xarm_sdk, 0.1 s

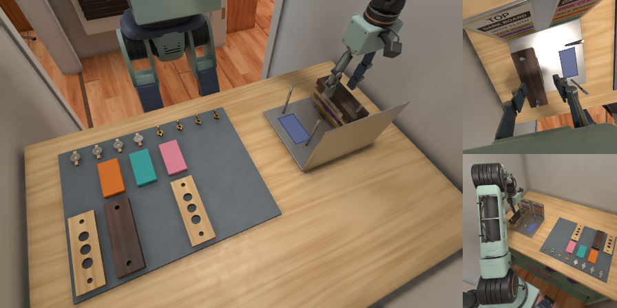R 520 340 144, 0 0 -100, -1 -100 0, 66. Base. Camera 862 -169 605, -47 26 -84, 41 91 5
arm.set_servo_cartesian([520.3, 339.8, 144.0, -179.9, -0.2, -0.3])
arm.set_gripper_position(409)
base.move(0.0, 0.0, 0.0)

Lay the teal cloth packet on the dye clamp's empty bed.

arm.set_servo_cartesian([517.5, 292.8, 147.0, -179.9, 0.0, -0.3])
arm.set_gripper_position(376)
base.move(0.0, -0.2, 0.0)
